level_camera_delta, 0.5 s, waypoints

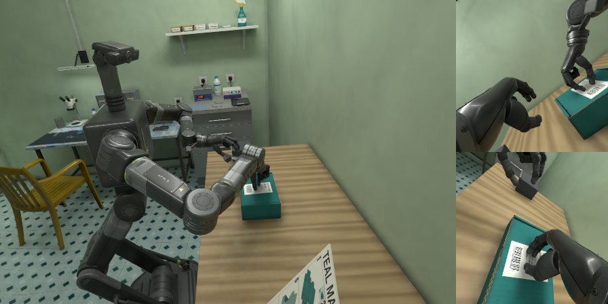R 67 613 923, 0 100 0, 26 0 97, 20, tips 15 29 124, 24 64 125, 6 64 125, -9 41 66, -21 40 59. L -20 540 1090, 70 71 -13, -70 71 13, 38, tips 15 -20 124, 23 -73 125, 6 -73 125, -10 -40 66, -22 -39 59. Base. Camera 1548, -4 44 90, 100 8 0

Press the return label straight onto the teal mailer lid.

R467506499500500500501t500500501i500500500m500500500r500500500l500500499 L500500500500500500500t500500500r500500499l500500499 B500500500
